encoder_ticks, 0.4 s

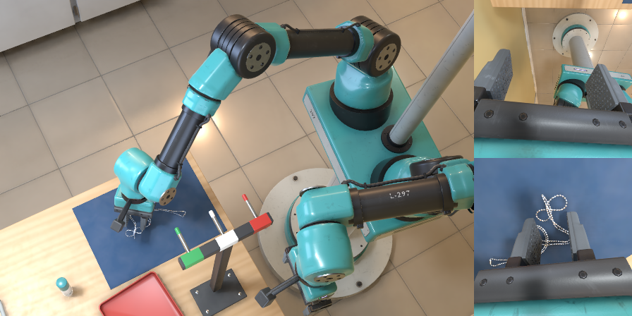R joints -18 60 82 -10 31 -36, 733 10 30, 16 30 -94, 87 -49 -1, 35. L joints -7 5 103 -21 75 13, 482 357 401, 0 0 -100, 0 -100 0, 94. Camera 788 542 1525, -22 -37 -90, -94 33 9
1839,2729,2978,1934,2400,1643,35,1966,2110,3218,1814,2904,2197,94

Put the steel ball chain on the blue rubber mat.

1838,2721,2981,1935,2406,1642,38,1966,2110,3218,1814,2904,2197,94
